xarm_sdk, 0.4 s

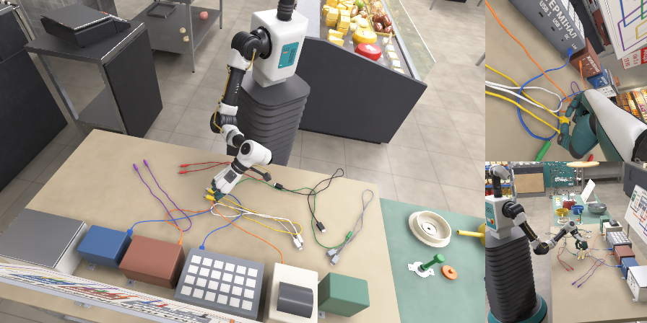R 387 -484 46, -31 -14 -94, 41 -91 0, 4, tips 18 33 106, 18 61 108, 6 43 74, -10 40 66, -22 39 60. Base. Camera 899 -759 910, -54 38 -75, 51 86 7
arm.set_servo_cartesian([387.1, -484.1, 45.7, -179.9, 19.9, 24.0])
arm.set_gripper_position(37)
arm.move_thumb(17.7, 33.0, 106.2)
arm.move_index(18.4, 61.1, 108.1)
arm.move_middle(6.3, 43.3, 74.3)
arm.move_ring(-9.9, 40.3, 66.1)
arm.move_little(-21.6, 38.8, 59.7)
base.move(0.0, 0.0, 0.0)

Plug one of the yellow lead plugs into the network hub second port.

arm.set_servo_cartesian([388.4, -486.6, 52.0, -180.2, 24.9, 23.9])
arm.move_thumb(17.8, 33.0, 106.2)
arm.move_index(18.3, 60.5, 107.6)
arm.move_middle(6.3, 43.4, 74.5)
arm.move_ring(-9.9, 40.6, 65.6)
arm.move_little(-21.4, 38.7, 59.7)
